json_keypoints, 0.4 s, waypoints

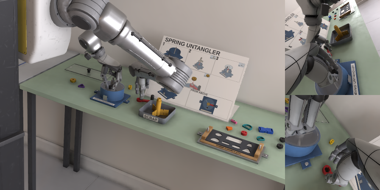R 625 -84 35, 0 0 -100, 68 73 0, 37, tips 14 24 134, 26 77 135, 7 77 135, -11 43 71. L 519 9 77, 2 1 -100, -62 79 -1, 9, tips 16 -35 134, 26 -62 135, 6 -59 136, -11 -46 60. Base. Camera -844 -1128 930, 73 51 -45, 61 -78 11
{"right": {"points": [625.0, -83.6, 155.2, 605.6, -104.6, 35.2, 644.8, -62.8, 35.2], "thumb": [14.2, 23.8, 133.9], "index": [25.9, 77.4, 135.2], "middle": [6.5, 77.3, 135.2], "ring": [-10.7, 43.4, 70.9]}, "left": {"points": [516.1, 8.5, 196.9, 509.8, 20.4, 76.9, 527.5, -2.1, 77.1], "thumb": [16.1, -35.5, 134.1], "index": [26.2, -61.7, 135.4], "middle": [6.1, -58.9, 135.8], "ring": [-10.9, -46.2, 60.3]}, "base": [0.0, 0.0, 0.000]}

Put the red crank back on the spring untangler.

{"right": {"points": [625.0, -83.8, 134.4, 609.5, -101.0, 14.4, 640.4, -66.8, 14.4], "thumb": [14.6, 29.0, 133.9], "index": [25.9, 71.1, 135.2], "middle": [6.5, 69.6, 135.2], "ring": [-10.8, 43.5, 70.6]}, "left": {"points": [516.3, 8.3, 209.4, 509.1, 21.3, 89.3, 528.6, -3.4, 89.6], "thumb": [16.0, -34.3, 134.5], "index": [26.2, -63.5, 135.6], "middle": [6.1, -61.1, 135.9], "ring": [-10.9, -46.3, 60.2]}, "base": [-0.1, -0.1, 0.000]}
